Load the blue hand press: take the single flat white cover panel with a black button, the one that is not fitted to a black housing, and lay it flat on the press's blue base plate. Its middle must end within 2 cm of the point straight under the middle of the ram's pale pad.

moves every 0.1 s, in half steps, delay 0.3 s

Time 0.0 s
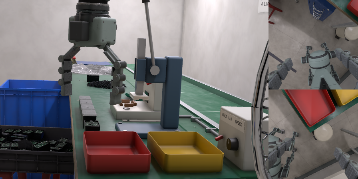C509 R477533442500600500582500443116e456478360 L395506503500600500582500443116e312459514

hold
R501500498
R505500497504502498500
R512500492510504498500
R520500488515504497500e498528465
R527502486519504495500e496538455
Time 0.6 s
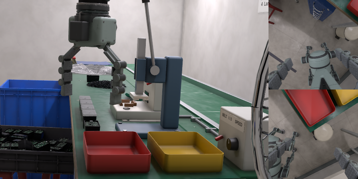C509 R477533442500600500582500443116e456478360 L395506503500600500582500443116e312459514

R527504489524506494500e498556449
R527508496528506495500e501570452
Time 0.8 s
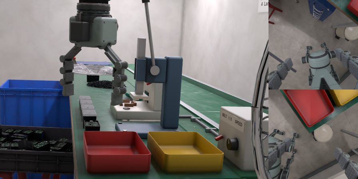C509 R479533441501600503581501442116e456480357 L395506503500600500582500443116e312459514

R523510506531502494500e502578457
R519510518534500494500e503584468
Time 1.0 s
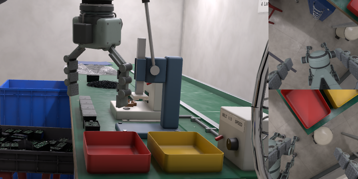C509 R482533440503599511580504441116e455484353 L395506503500600500582500443116e312459514

R510506532534498494500e505590481
R502502541531496494500e508584494
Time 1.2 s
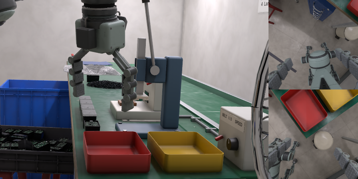C509 R485534439505598522579509439116e455492347 L395506503500600500582500443116e312459514

R499500546528496495500e509574508
R494494547525494495500e511566515
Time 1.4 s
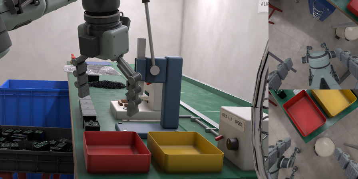C509 R487535441507594534579515441116e456502343 L395506503500600500582500443116e312459514

R491492542521494494500e509554518
R492490535517496496500e505540512
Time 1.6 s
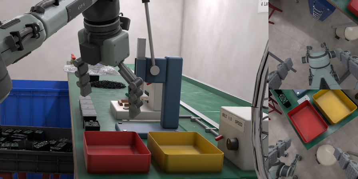C509 R487535446508589545581521444116e456511342 L395506503500600500582500443116e312459514

R493494521510498498500e504524511
R498498509e502512504
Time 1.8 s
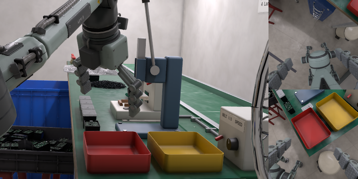C509 R487535451509584554582524448116e458518344 L395506503500600500582500443116e312459514

Re502504504
hold
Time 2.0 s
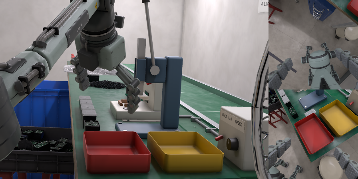C509 R486533455510580559583526451116e458522345 L395506503500600500582500443116e312459514

hold
R503504515501494498493e509528523
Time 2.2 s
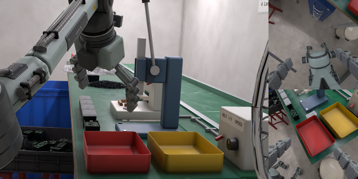C509 R485533456510579560584526452116e458524346 L395506503500600500582500443116e312459514

R506506534501488496500e519542547
R507506542499486494500e521536553
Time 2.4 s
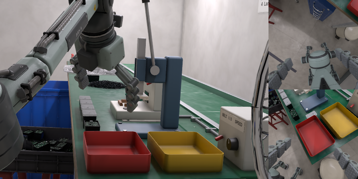C509 R485533456510579560584526452116e459524346 L395506503500600500582500443116e312459514

R506508552501484493500
R511512577503476490488
